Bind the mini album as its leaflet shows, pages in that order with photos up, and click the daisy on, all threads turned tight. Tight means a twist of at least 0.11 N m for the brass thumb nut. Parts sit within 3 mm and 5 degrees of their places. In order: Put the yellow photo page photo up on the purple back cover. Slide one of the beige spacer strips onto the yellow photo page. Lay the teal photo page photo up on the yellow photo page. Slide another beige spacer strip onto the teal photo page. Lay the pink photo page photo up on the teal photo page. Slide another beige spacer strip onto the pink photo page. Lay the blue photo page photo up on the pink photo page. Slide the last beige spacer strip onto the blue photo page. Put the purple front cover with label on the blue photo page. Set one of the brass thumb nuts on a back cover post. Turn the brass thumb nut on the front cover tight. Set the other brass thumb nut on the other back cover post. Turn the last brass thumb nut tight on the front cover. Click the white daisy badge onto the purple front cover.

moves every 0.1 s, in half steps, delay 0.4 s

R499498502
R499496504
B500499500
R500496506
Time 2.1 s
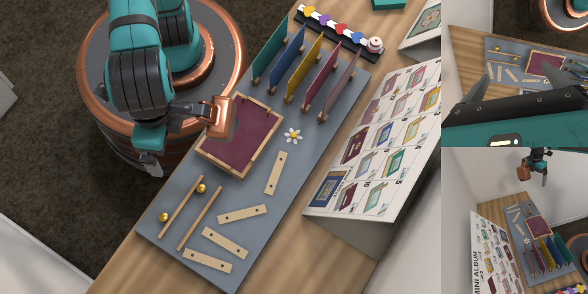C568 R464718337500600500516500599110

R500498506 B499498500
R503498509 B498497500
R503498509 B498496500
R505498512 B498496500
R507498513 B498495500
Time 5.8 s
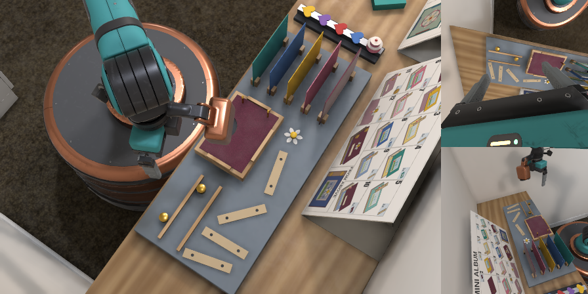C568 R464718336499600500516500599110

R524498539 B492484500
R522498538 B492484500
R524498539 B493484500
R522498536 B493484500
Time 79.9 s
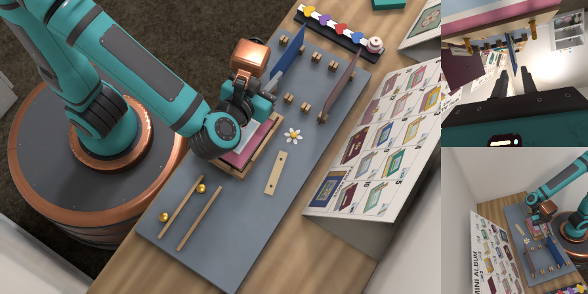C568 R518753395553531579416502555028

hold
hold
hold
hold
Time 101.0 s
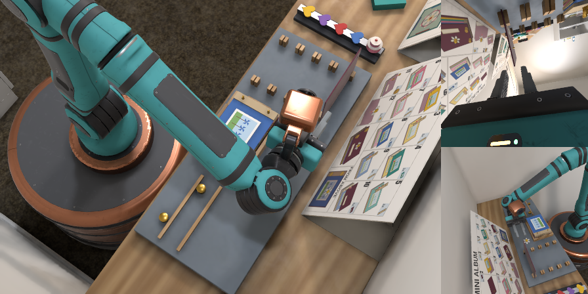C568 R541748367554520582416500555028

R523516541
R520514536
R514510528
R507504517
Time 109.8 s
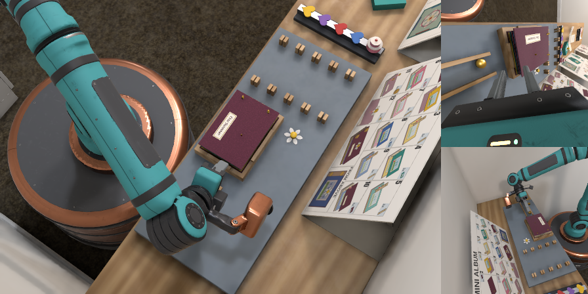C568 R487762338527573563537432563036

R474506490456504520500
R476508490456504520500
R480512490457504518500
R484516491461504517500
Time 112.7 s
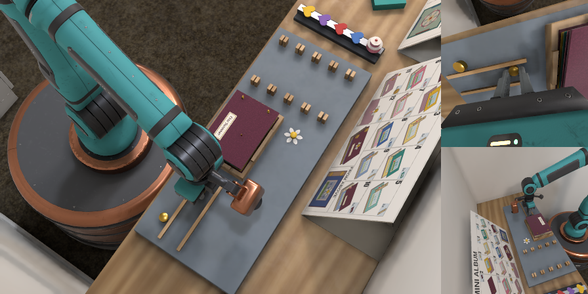C568 R478777333500600500555500583020

R519428546500454500500
R530450570500452500500
R540466592502450501500
R544474602502452501500
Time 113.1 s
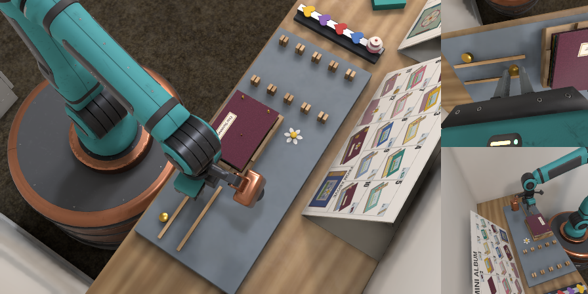C568 R478768333500600500546500589020

R545478604503452499500
R545480604503452499500
R544480606503450499500
R546480607503450499500
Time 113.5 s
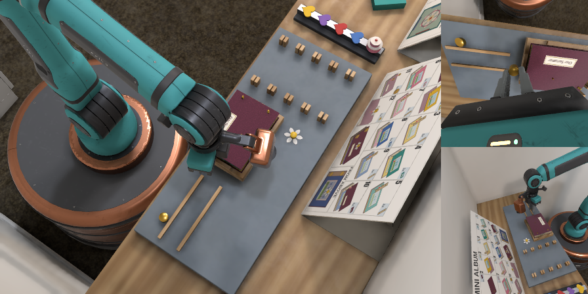C568 R483759345499600499519501598020

R546480607503450499500
R545480604503452499500
R543486597502454501500
R536494585502460501500
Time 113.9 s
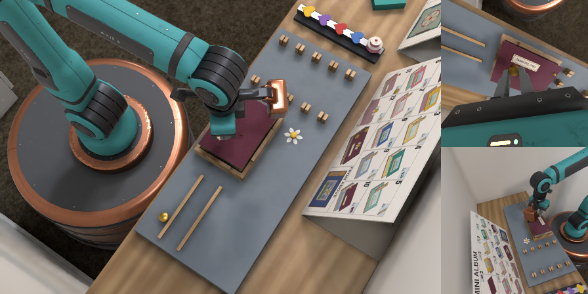C568 R491756362499600499491501600020

R525510560502468501500
R514520536503478499500
R505520516
hold
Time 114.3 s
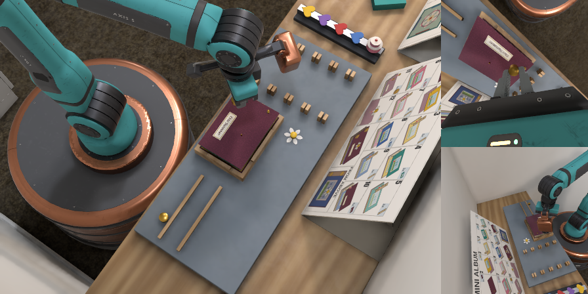C568 R499753378500600499464500593020

hold
hold
R498498499
hold
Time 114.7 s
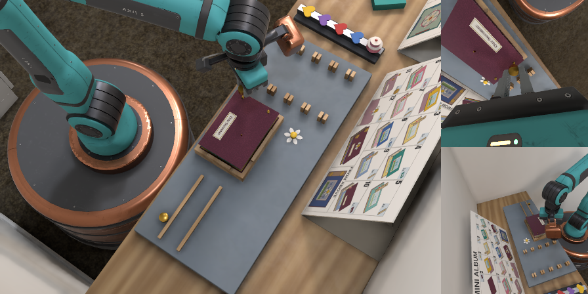C568 R502756384500600500453500588020

hold
R498502499
R498506499498500499500
R498510499
R498512499
R498512499
R498512499
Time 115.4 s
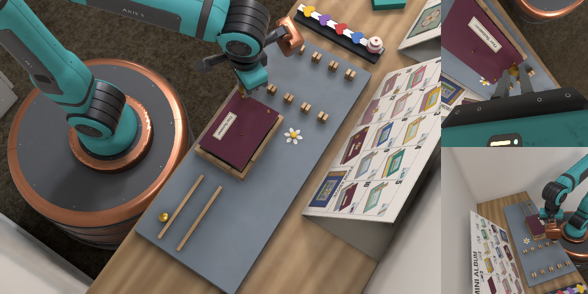C568 R502757385500600500453500588020

R497512501
R497512501
R497512501
R498512499
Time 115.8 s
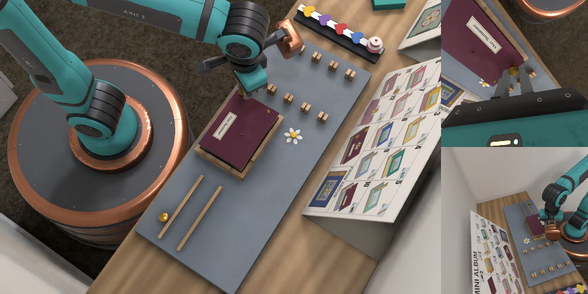C568 R502759384500600500453500588020

R498512499
R498512499
R497510501
R497508501
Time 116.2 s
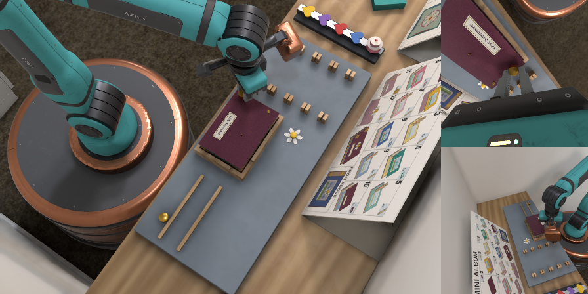C568 R502761384500600500453500588020

hold
hold
R498500499500500500510
R498500499500500500508
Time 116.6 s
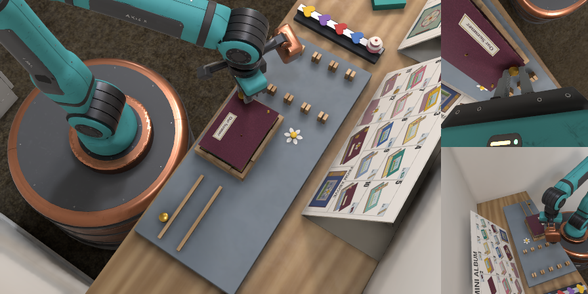C568 R502764384500600500453500588020

hold
hold
hold
R494498498
R490498497
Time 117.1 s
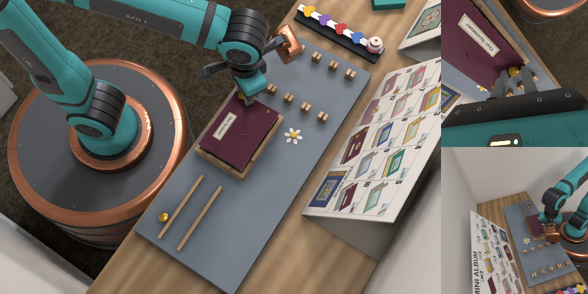C568 R502764384500600500453500588028

R490498497
R492498498500492500500
R496498499500458500500
R498498499500420500500
R498498499500390500500
R498498499500378500500
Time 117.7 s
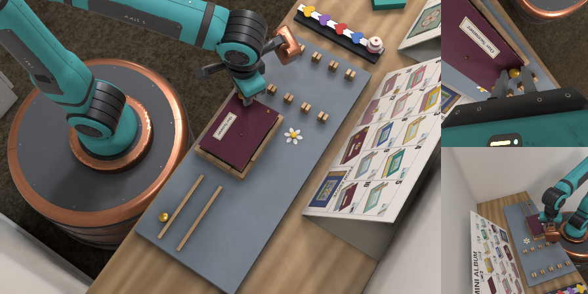C568 R501764384500600500453500588028

R498498499500376500500
R499498502500376500500
R499498502500374500500
R499498502499374502500
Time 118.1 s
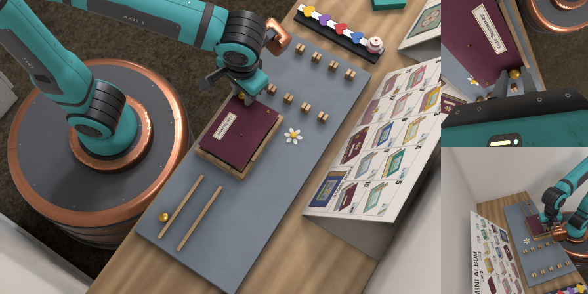C568 R500764384500600500424500565028

R498498499499374502500
R498498499499374502500
R498498499500374500500
R498498499500382500500
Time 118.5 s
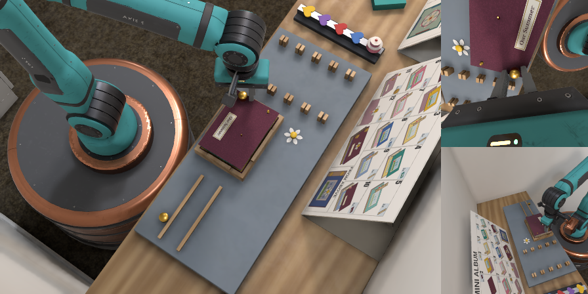C568 R500764384500600500400500498028

R497498501500416500500
hold
hold
hold
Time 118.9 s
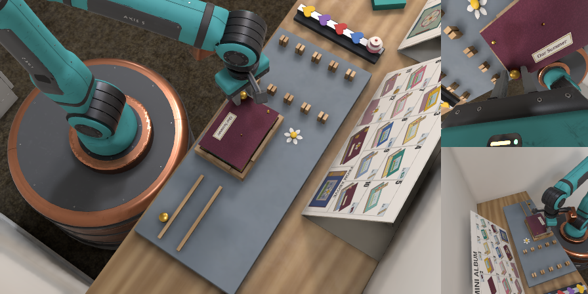C568 R500764384500600500421500438028

hold
R500498500500500500472
hold
hold
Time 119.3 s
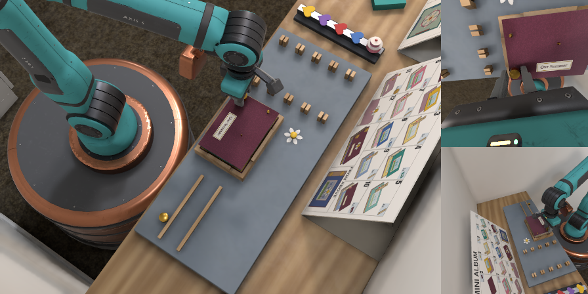C568 R500764384500600500457500410028

R498498499
R498498499500508500500
R498498499500546500500
R498498499500590500500
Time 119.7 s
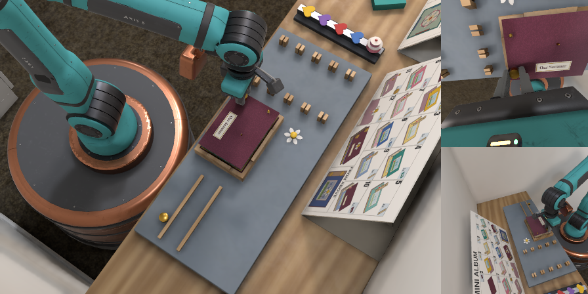C568 R500764384500600500457500410020

R498498499500624500500
R498498499500638500500
R498498499500642500500
R498498499500644500500
R498498499500644500500
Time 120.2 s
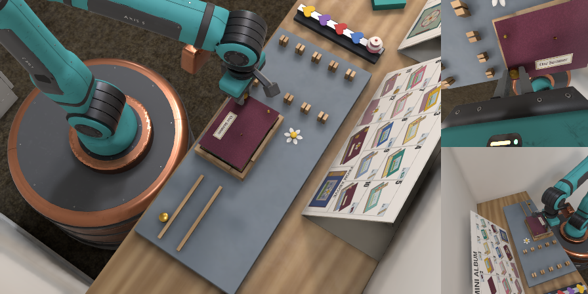C568 R500764384500600500439500421020

R498498499498642499500
R497498501498642499500
R497498501498642499500
R498496499501644498500
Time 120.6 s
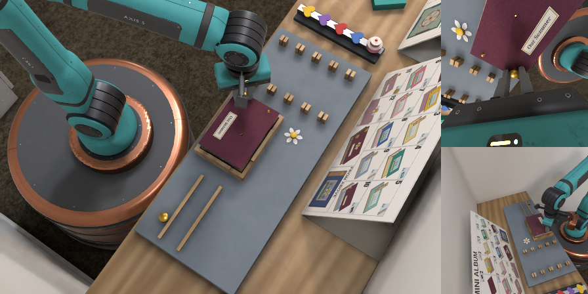C568 R500764384500600500402500480020

R498496499501644498500
R498496499501644498500
R499498502498642499500
R499498502498642499500
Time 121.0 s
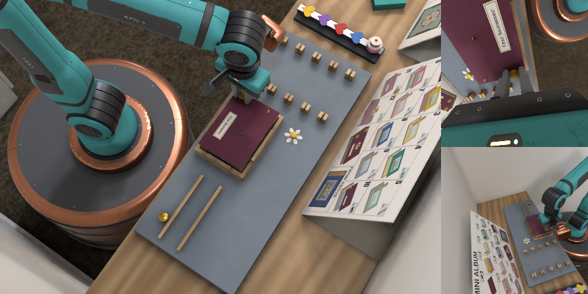C568 R500764384499600500426500567020

R500496500498642499500
R498496499498644499500
R498496499498644499500
R497496501498644499500
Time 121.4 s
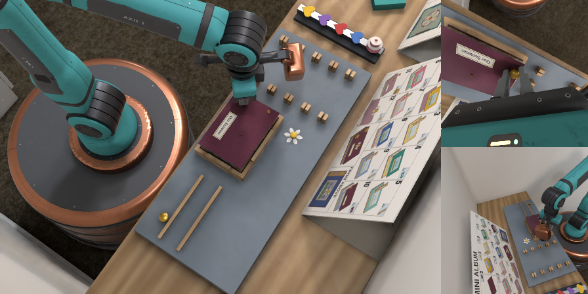C568 R500764384500600500501500600020

R497496501500642500500
R498496499500642500500
R498496499500642500500
R498498499500644500500
